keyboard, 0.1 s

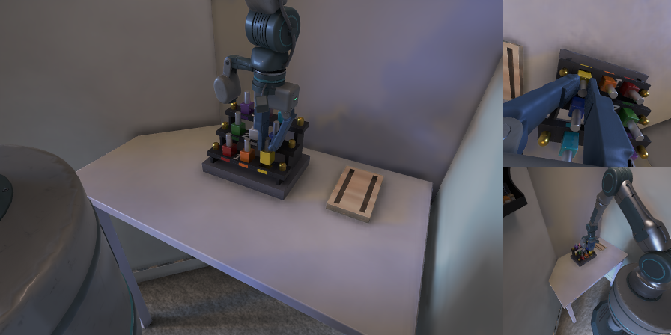R 28 359 584, -4 100 1, -87 -4 50, 14. Camera 475, -1 59 81, 100 1 0

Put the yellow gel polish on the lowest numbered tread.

> f1 x5
